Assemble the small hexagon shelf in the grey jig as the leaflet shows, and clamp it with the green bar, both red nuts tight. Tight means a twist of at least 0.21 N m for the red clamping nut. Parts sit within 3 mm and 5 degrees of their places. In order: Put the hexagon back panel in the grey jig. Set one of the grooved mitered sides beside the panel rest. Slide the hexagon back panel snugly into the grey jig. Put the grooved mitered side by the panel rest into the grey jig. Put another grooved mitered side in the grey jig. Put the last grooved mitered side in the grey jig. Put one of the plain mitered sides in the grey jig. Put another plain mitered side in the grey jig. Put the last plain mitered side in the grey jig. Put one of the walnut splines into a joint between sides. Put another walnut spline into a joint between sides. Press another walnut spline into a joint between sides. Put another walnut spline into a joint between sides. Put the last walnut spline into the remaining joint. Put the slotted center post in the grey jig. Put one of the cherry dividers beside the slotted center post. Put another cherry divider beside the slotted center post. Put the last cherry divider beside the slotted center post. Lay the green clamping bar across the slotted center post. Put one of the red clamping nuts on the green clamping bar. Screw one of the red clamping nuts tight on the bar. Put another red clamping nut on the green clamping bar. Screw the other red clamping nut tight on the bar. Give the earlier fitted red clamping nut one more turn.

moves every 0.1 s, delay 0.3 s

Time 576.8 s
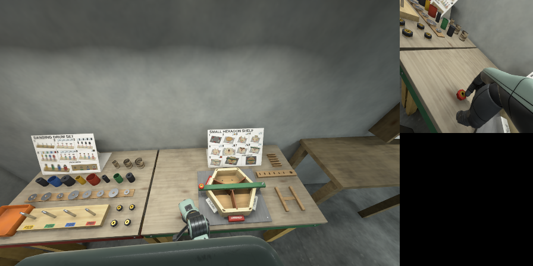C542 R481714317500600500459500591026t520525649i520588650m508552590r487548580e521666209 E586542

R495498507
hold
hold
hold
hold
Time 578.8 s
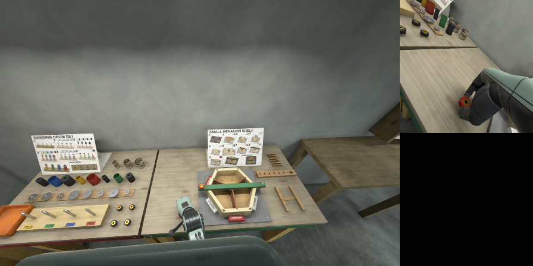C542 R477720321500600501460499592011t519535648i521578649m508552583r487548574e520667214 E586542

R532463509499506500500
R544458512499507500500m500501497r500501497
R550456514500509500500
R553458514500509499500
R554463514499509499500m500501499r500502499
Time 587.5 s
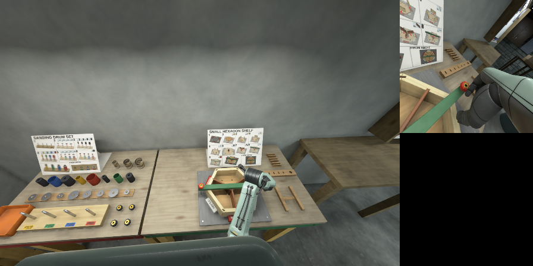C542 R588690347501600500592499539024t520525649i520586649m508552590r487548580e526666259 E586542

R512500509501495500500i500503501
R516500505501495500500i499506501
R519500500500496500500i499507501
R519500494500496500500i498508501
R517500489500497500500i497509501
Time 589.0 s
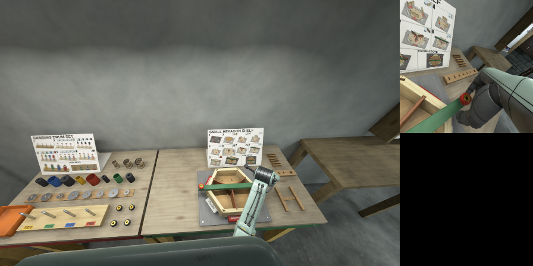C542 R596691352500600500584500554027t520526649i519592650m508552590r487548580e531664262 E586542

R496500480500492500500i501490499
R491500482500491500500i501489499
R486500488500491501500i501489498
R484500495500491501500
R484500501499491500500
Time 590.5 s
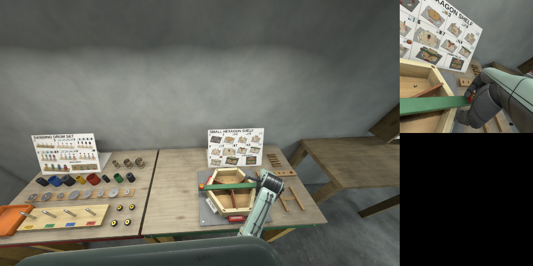C542 R592691351500600499553500585023t520526649i521584650m508552590r487548580e532665258 E586542

R513501484500492500500i498497499
R507501481500492500500i499494499
R501500481500492500500i500493499
R495500482500492500500i500491499
R490500486500492500500i500490499
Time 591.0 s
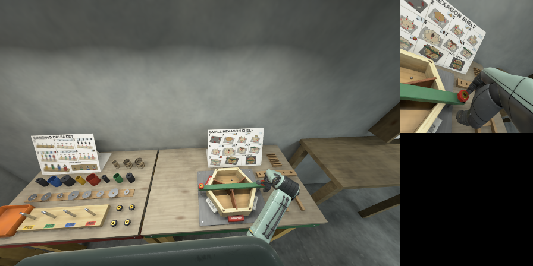C542 R600691348500600500538500593028t520526649i519594651m508552590r487548580e538663259 E586542

R485501492499491501500i501490499
R483501499499491501500i500494500
R486501505499491500500
R491501510500491500500i500502500
R496501513500492501500i500504500
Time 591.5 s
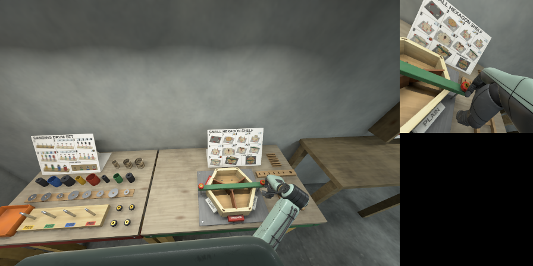C542 R597691341500600500522499598023t520525649i520583649m508552590r487548580e536665255 E586542

R501500514500492501500i499505500
R506499516500492500500i499506501
R512500515500492500500i498507501
R517500511500492500500i498508501
R522500505500492499500i497508501
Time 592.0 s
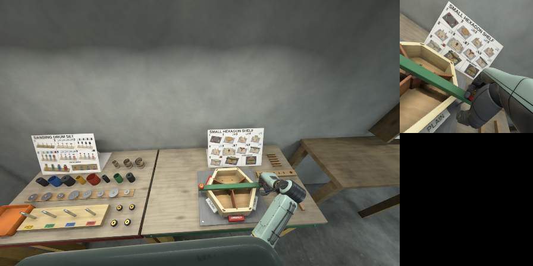C542 R593691346500600500507500600022t520526649i521582649m508552590r487548580e539663258 E586542

R523500498500492500500
R520500492501493500500i499498500
R515499487500493500500i499495499
R509499484500492500500i500494499
R503500483500492500500i500492499
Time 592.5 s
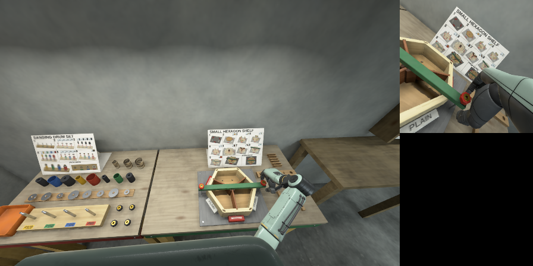C542 R601691350500600500490500599028t520526649i519593651m508552590r487548580e548658265 E586542

R497501484500491500500i500491499
R492501486499491500500i500492499
R487501491499491501500i500495500
R485501498500491501500
R486500504500491500500
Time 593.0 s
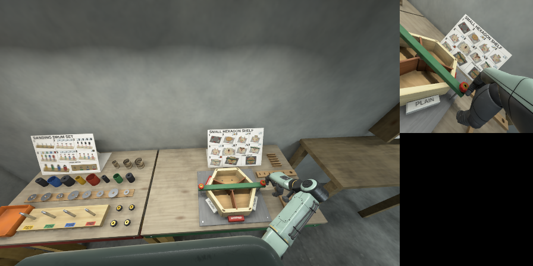C542 R605691342501600501473500596024t520525649i519586650m508552590r487548580e552657263 E586542

R489500510499492500500i499501500
R493500514499492500500i500502500
R497500516500492500500i499505500
R503500518500492500500i499508501
R509500518500492500500i498508501
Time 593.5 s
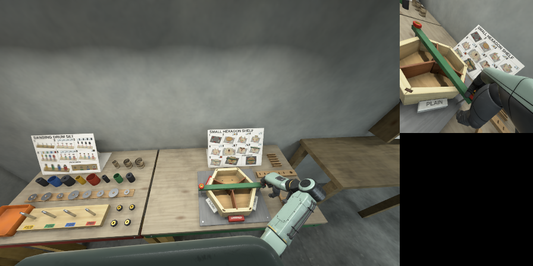C542 R599691342500600500459500591022t520526649i520581650m508552590r487548580e552657264 E586542

R512499515501494500500i497510501
R510500508i497505500
Ri498501500
Ri499498500
Ri500496499
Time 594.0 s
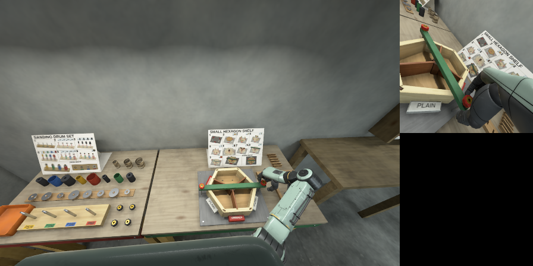C542 R600691351500600500445500584026t520526649i520590650m508552590r487548580e559651272 E586542

Ri500495499
R502500500i500493499
R509500501500498500500i500493499
R515499501500496500500i500492499
R518500497500496500500
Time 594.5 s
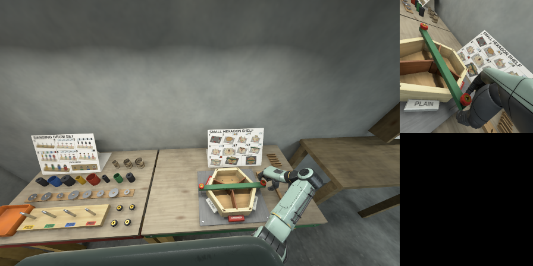C542 R601691351500600500445500584027t520526649i519592650m508552590r487548580e559651272 E586542

R518500491500496499500i501490499
R514500486500496500500i501489499
R507500482499496500500i501489499
R500500481499495500500i501491499
R493500484500495500500
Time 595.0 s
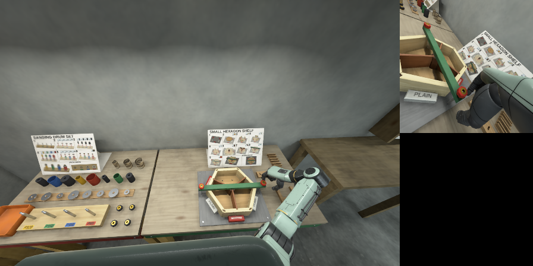C542 R608691350500600500440500580027t520525649i519591650m508552590r487548580e564646274 E586542

R489500490500496500500i500502500
R486500495500495500500i499506501
R485501501500495500500i499506501
R486501506499496500500
R489500513499496500500i499505501
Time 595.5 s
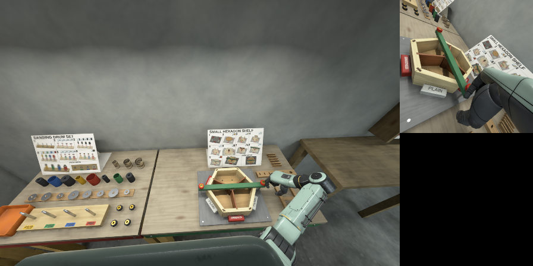C542 R606691342500600500434500575022t520526649i520581649m508552590r487548580e563649271 E586542

R493500518500496500500i499506501
R500500520500496500500
R507499519500496500500i498507500
R514499517501497500500i497504500
R518500511501497500500
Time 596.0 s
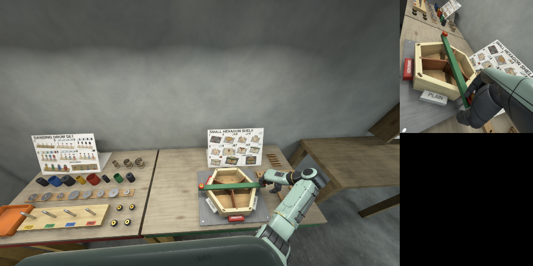C542 R600691348500600499427500568023t520526649i521583650m508552590r487548580e563647276 E586542

R520500503500497500500i499497500
R519499496500496499500i500494499
R516499490500496499500i500492499
R512500486500496500500i501490499
R506500481500496500500i501488499
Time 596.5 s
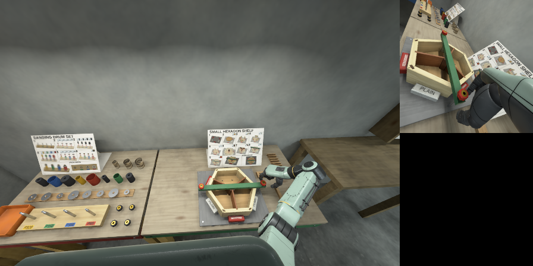C542 R606691353500600499423500563028t520526649i518594651m508552590r487548580e569639281 E586542

R499500481500496500500
R491500484500495500500
R487500491500495500500i500501500
R485501498499496500500i500503500
R485501504499496500500
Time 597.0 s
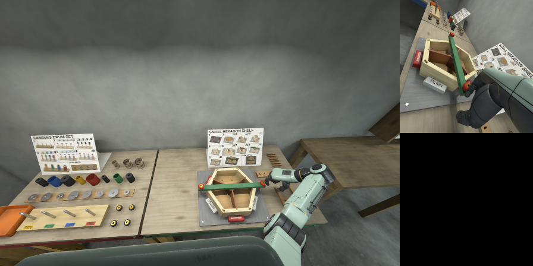C542 R610691346500600500418500557023t520525649i520584650m508552590r487548580e570639279 E586542

R487500510500496500500i499504501
R488500514500496500500i499505501
R491500520500496500500i498506501
R494500523500496500500i498508501
R499499517500498500500i497506501
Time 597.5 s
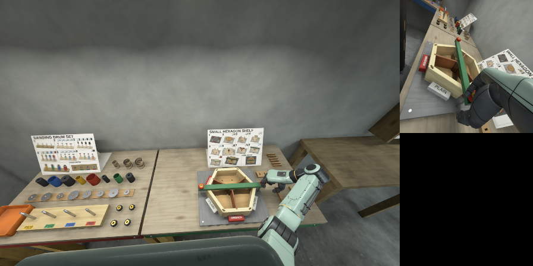C542 R602691347500600500413500550022t520526649i521582649m508552590r487548580e567641280 E586542

R500500507
Ri500498500
R500499498
Ri501497499
hold
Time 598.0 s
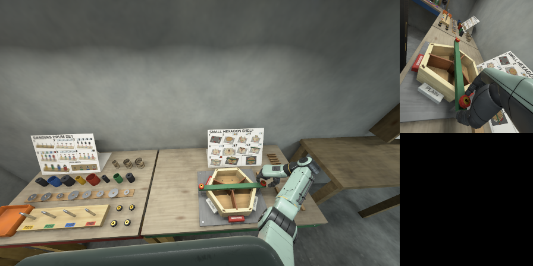C542 R600692353500600499411500545026t520526649i519590651m508552590r487548580e567637284 E586542

hold
hold
R501500500
hold
R500500500
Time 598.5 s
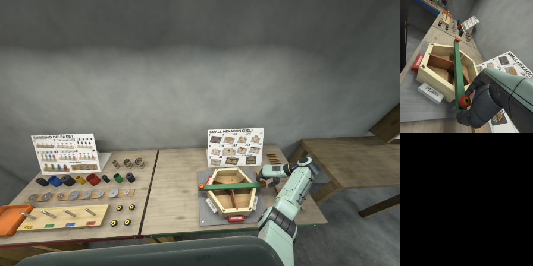C542 R600692353500600500411500546025t520526649i520587650m508552590r487548580e568637284 E586542

hold
R499500500500503500500t500501500
R499500500500510500500t500505499i500495499m500500499r500500499
R499500500500519500500t500501500i500499500m500501500r500500501
R499500501500529500500t500503500i500497500m500500499r500500499
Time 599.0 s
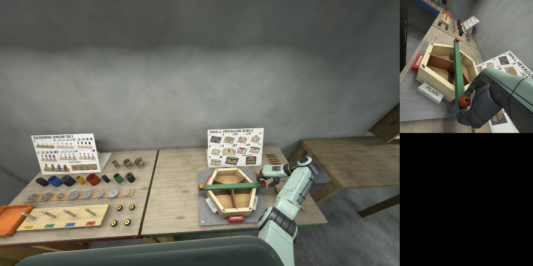C542 R600692353500600500411500546025t520526649i520587650m508552590r487548580e568637284 E586542

R498501501501534500500t501507499i501493499m500500497r500500497
R497501501501534500500t500499500i499500500m500500501r500500501
R498501500500528500500m500500501r500500501
R499501500500519500500i499504501r500500502
R500501501501510499500t499503500i500498500
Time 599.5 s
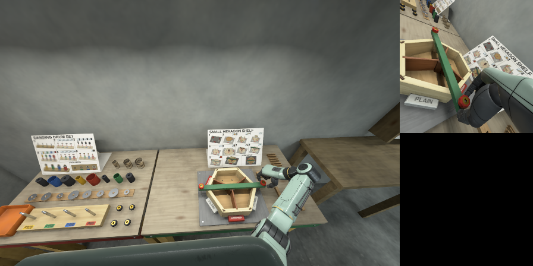C542 R600692354500600500437500578019t520530648i520583650m508552588r487548578e560648276 E586542

R500500501t500504500i501496500
R500500500500500500500t500505500i501495500
Rt500504500i500496500
R500500500500500500500i500496500
Rt500499500i500496500
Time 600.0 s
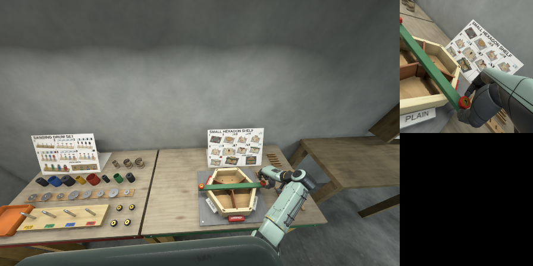C542 R599692354500600500465500594017t519531648i520583650m508552589r487548580e553654270 E586542

Rt500498500i501496500
Rt501506499i501494499
Rt502522494i503480493m500500497r500500497
Rt504535487i506467486m500500496r500500496
Rt504538485i507464484
Rt504538485i507464484m500500496r500500496
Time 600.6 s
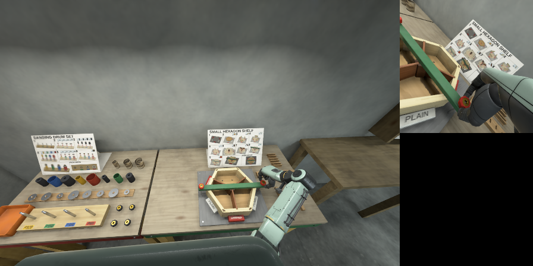C542 R599692354500600500465500594013t520533648i521578650m508552589r487548580e553654270 E586542

Rm500500496
Rm500500496r500500497
Rm500500496r500501497
hold
Rm500500496r500501497
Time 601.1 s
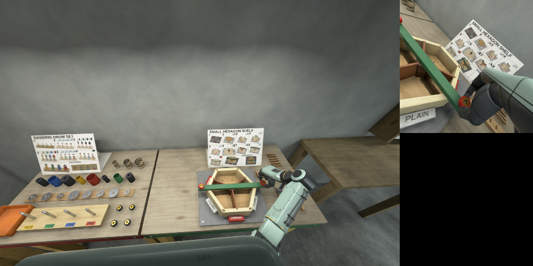C542 R599692354500600500465500594010t520535648i521577649m508552583r487548573e553654270 E586542

R499499499
Rm500501497r500501497
hold
hold
R499499499500515500500m500501499r500502499
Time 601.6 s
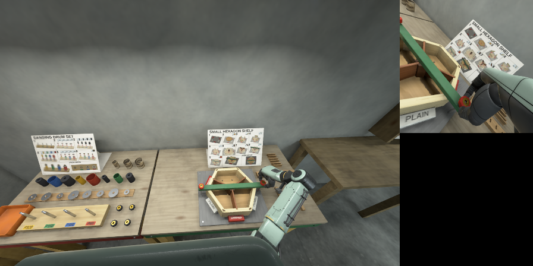C542 R599692354500600500465500594010t519535648i521577650m508553577r487550569e553654270 E586542

R499499499500531500500
R499499499500536500500
R500499499500534499500
R500498499501521499500
hold
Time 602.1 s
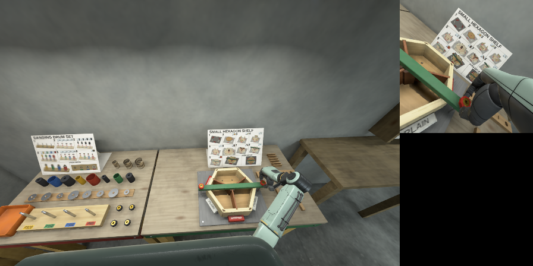C542 R599692354499600500502500600011t516535648i521577650m508554575r487552567e546659265 E586542

Rt509537485
hold
R501498499500502500500
R500499499500514500500
R500499499500526500500
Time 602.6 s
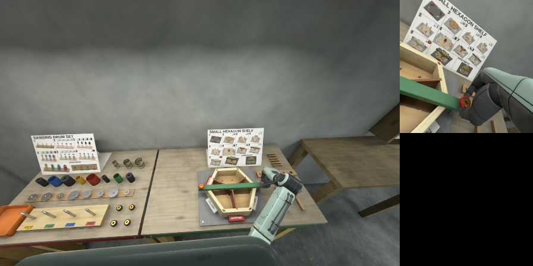C542 R599692354500600500520500598011t517535648i521577650m508554575r487552567e542661263 E586542

R500499499500531500500
R500499499500532499500
R500499499500532499500
R500498499500530499500
R500498499500518499500t509537485
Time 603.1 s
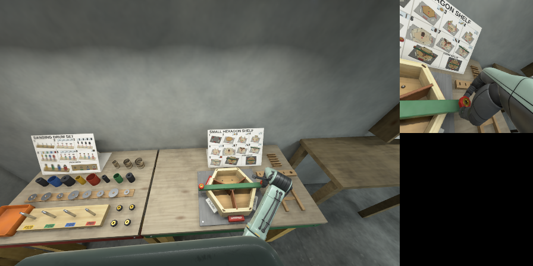C542 R599692354500600500556500583011t517535648i521577650m508554575r487552567e537663262 E586542

hold
R501498499499501500500
Rt511538484
hold
R500498499500503500500
